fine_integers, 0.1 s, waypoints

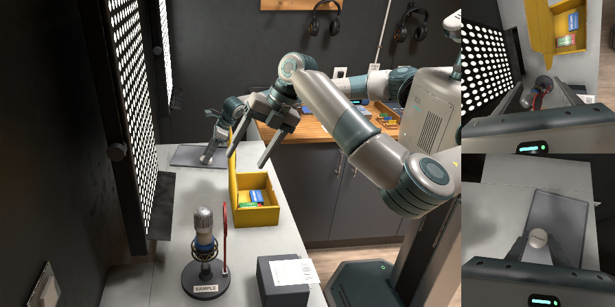R 834 -308 30, 45 -4 -89, -9 -100 0, 52. L 738 171 313, 42 -5 -90, -91 -1 -42, 81. Base. Camera 853 892 754, -9 -86 -51, -100 10 1
83417,-30754,3025,30319,-1375,7242,5160,73781,17137,31261,-19984,19986,-4946,8150,0,0,0

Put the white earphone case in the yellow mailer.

83340,-30704,3032,30365,-1241,7126,4950,73760,17122,31279,-19995,19991,-4943,8150,-9,83,1
